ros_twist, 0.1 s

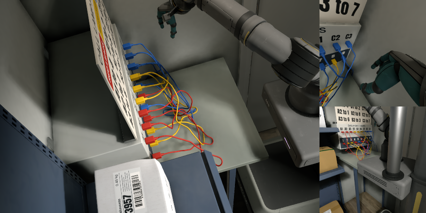R 442 -245 1156, 16 12 -98, 35 -93 -6, 30, tips 13 10 104, 13 68 105, 5 36 63. Base. Camera 506 491 1883, 2 -54 -84, -96 22 -17

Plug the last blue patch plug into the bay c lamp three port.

twist: {linear: {x: -0.220, y: 0.082, z: -0.057}, angular: {x: 0.11, y: 0.59, z: 0.97}}
gripper: {position: 0.029}
thumb: {thumb_x: 0.000, thumb_y: 0.000, thumb_z: 0.000}
index: {index_x: 0.000, index_y: 0.000, index_z: 0.000}
middle: {middle_x: 0.000, middle_y: 0.000, middle_z: 0.000}
cmd_vel: {linear: {x: 0.000, y: 0.000}, angular: {z: 0.00}}
